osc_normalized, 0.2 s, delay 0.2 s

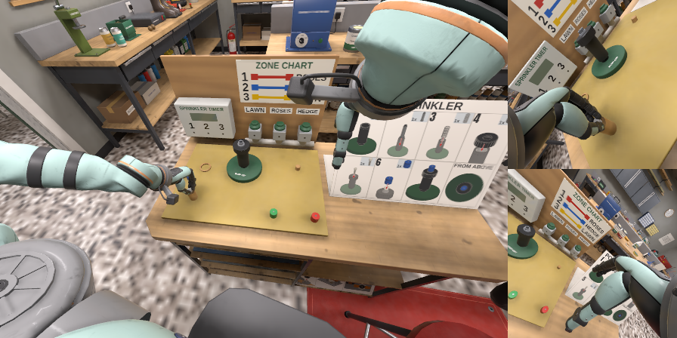R 405 -15 322, 0 0 -100, 100 0 0, 81, tips 13 -10 103, 18 89 104, 3 90 105. L 372 346 62, 0 0 -100, -100 0 0, 6, tips 13 -29 104, 17 -46 105, 3 -50 105. Camera 144 30 529, 59 25 -76, 34 -94 -5

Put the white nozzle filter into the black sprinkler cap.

[0.000, 0.000, 0.000, 0.000, 0.000, 0.000, -1.00, 0.000, 0.000, 0.000, 0.000, 0.000, 0.000, 0.000, 0.000, 0.000, -0.004, -0.001, 0.069, 0.000, 0.000, 0.000, 1.00, 0.000, 0.000, 0.000, 0.000, 0.000, 0.000, 0.000, 0.000, 0.000]
